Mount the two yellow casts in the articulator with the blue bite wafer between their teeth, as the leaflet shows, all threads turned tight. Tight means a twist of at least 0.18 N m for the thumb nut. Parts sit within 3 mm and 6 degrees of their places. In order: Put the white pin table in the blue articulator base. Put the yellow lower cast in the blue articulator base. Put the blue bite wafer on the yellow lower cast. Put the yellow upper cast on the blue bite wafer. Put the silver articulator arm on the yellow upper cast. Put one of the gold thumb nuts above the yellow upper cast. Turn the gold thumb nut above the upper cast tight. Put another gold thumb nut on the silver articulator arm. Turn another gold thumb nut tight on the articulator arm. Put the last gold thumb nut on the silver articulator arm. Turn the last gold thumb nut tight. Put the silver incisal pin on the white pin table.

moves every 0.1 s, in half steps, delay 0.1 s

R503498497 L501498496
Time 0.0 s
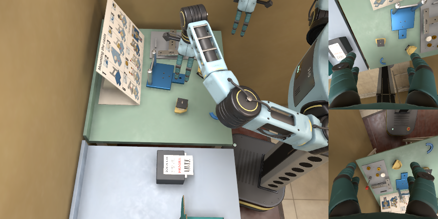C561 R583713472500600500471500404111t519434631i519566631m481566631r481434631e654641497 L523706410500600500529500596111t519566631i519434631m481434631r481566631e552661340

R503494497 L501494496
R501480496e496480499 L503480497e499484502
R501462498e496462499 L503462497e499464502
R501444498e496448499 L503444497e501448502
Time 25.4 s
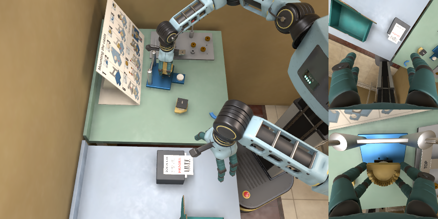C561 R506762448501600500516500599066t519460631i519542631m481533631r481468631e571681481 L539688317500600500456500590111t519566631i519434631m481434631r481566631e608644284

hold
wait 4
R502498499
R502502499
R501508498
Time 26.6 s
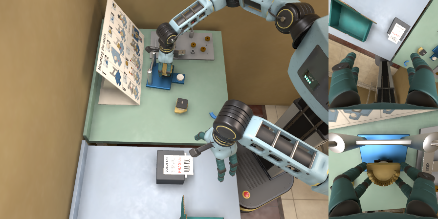C561 R506764448500600500515500599066t519460631i519542631m481533631r481468631e571683480 L538688317500600500456500590111t519566631i519434631m481434631r481566631e607644284

R502510499
R502510499
R502510499
R504508499
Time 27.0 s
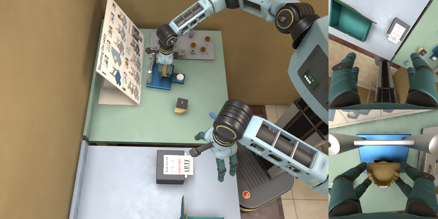C561 R506767448500600500514500599066t519460631i519542631m481533631r481468631e571685479 L539688317500600500456500590111t519566631i519434631m481434631r481566631e607644284

R504508499
R504510499
R504510499
R502510499
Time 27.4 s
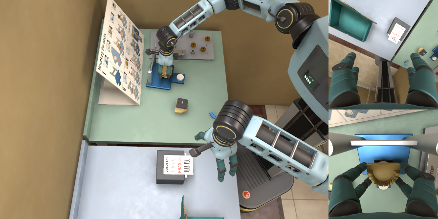C561 R506768448500600500515500599066t519460631i519542631m481533631r481468631e571685479 L539688317500600500456500590111t519566631i519434631m481434631r481566631e607644284

R502508499
R502508499
R504508501
R504508499
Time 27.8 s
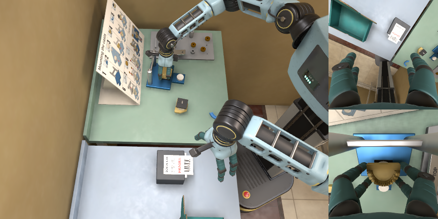C561 R506771448500600500514500599066t519460631i519542631m481533631r481468631e571687478 L538688317500600500456500590111t519566631i519434631m481434631r481566631e607644284

hold
R502496499
hold
hold
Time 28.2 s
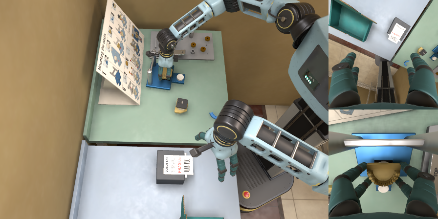C561 R506771448500600500514500599066t519460631i519542631m481533631r481468631e571687478 L539688317500600500456500590111t519566631i519434631m481434631r481566631e607644284

hold
hold
hold
R502498499500498500500t500512499i501481498m501487498r501511498
Rt500504500i500493500m500495500r500504500
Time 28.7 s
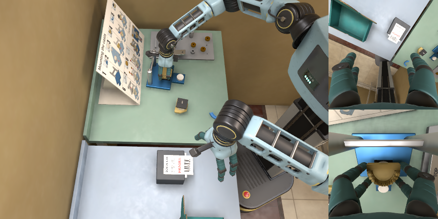C561 R506771448500600500514500599066t519460631i519542631m481533631r481468631e571687478 L539688317500600500456500590111t519566631i519434631m481434631r481566631e607644284

R502498499500498500500t500499500i500501500m500501500r500499500
R502494499500498500500t500497500i500503500m500503500r500497500
R502472499t500495500i500505500m500505500r500495500
R502450499t500488500i500512500m500517500r500481500
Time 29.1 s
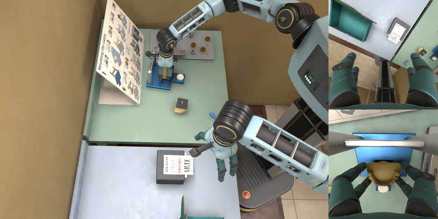C561 R506771448500600500513500599071t519457631i519545631m481535631r481466631e570687478 L539688317500600500456500590111t519566631i519434631m481434631r481566631e607644284

R504438499t500492500i500510500m500519499r500484500
R504444499t500496500i500504500m500513500
R504462499i500498500m500504500
Rt500501500r500499500
